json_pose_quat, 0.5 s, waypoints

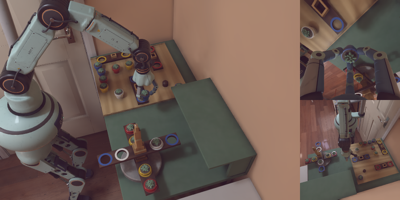R 504 -22 153, 0 1 -100, 48 -88 -1, 40, tips 0 -28 146, 24 14 146, -25 14 146. Base. Camera 473 -900 1130, 4 65 -76, 99 -11 -4
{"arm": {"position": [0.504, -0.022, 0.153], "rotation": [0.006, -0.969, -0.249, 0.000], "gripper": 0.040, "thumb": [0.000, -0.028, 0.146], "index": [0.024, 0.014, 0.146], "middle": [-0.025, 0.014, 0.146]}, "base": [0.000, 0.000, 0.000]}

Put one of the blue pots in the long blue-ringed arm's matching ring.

{"arm": {"position": [0.568, -0.200, 0.171], "rotation": [0.003, -0.969, -0.248, -0.001], "gripper": 0.025, "thumb": [0.000, -0.006, 0.136], "index": [-0.001, -0.002, 0.131], "middle": [0.002, -0.005, 0.129]}}
